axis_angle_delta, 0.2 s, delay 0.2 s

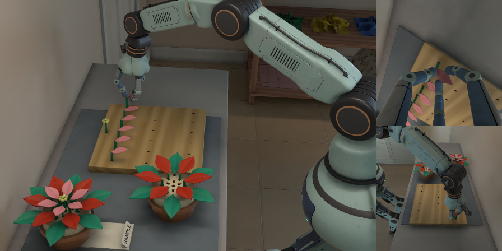R 587 -350 94, 16 1 -99, -99 -2 -16, 23, tips 0 -15 147, 19 12 147, -18 10 147. Base. Camera 318 1021 976, 5 -81 -59, -100 -7 2

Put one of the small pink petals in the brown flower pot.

position: 0.0 0.0 1.2; rotation: -0.02 -0.01 1.00 0.2; gripper: 0.8; thumb: 0.0 0.0 0.0; index: -0.4 -0.1 -0.1; middle: 0.3 0.0 -0.1
base: 0.0 0.0 0.0
